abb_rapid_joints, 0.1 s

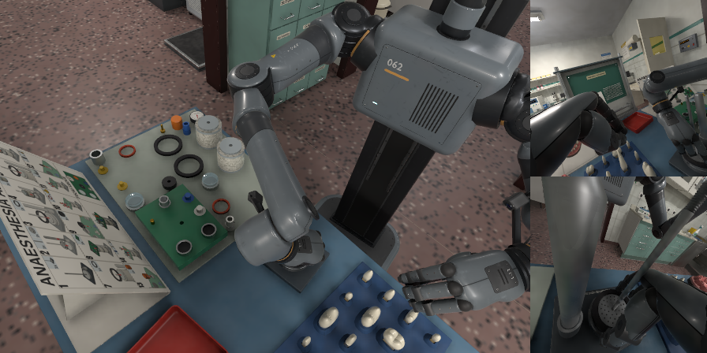R joints 72 31 -64 76 114 -97 -74, 510 -22 49, -13 -19 -97, -74 67 -4, 50, tips 17 2 124, 28 92 126, 6 45 63, -14 43 56. L joints 11 43 7 135 66 -67 22, 529 177 235, 23 -53 -82, -84 32 -44, 0, tips 16 -38 123, 24 -49 124, 6 -50 124, -13 -51 121. Torso joints 613. Base. Camera 849 101 723, -53 -35 -77, -62 78 7
T_ROB_R: MoveAbsJ [72.5,31.4,-63.9,76.0,114.0,-96.7,-73.9], vmax, fine, tool0;
T_ROB_R: g_MoveTo 50.2;
T_ROB_R: Set_thumb [17.3,2.0,124.1];
T_ROB_R: Set_index [27.7,92.1,125.8];
T_ROB_R: Set_middle [5.6,45.2,63.4];
T_ROB_R: Set_ring [-13.6,43.1,56.3];
T_ROB_L: MoveAbsJ [11.0,42.6,7.1,135.4,65.8,-67.4,22.1], vmax, fine, tool0;
T_ROB_L: g_MoveTo 0.0;
T_ROB_L: Set_thumb [15.7,-38.1,123.2];
T_ROB_L: Set_index [23.6,-48.9,124.3];
T_ROB_L: Set_middle [5.6,-50.0,124.0];
T_ROB_L: Set_ring [-13.0,-51.5,121.0];
Set_torso [613.0];
Set_base [0.0,0.0,0.0];

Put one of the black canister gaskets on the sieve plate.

T_ROB_R: MoveAbsJ [72.3,31.8,-63.9,76.9,114.0,-96.5,-73.5], vmax, fine, tool0;
T_ROB_R: g_MoveTo 35.2;
T_ROB_R: Set_thumb [17.7,9.2,124.2];
T_ROB_R: Set_index [26.7,84.7,125.8];
T_ROB_R: Set_middle [5.6,45.2,63.3];
T_ROB_R: Set_ring [-13.5,43.2,56.3];
T_ROB_L: Set_thumb [15.8,-41.2,122.4];
T_ROB_L: Set_index [23.6,-50.7,124.2];
T_ROB_L: Set_middle [5.6,-49.9,123.3];
T_ROB_L: Set_ring [-13.5,-52.1,121.1];
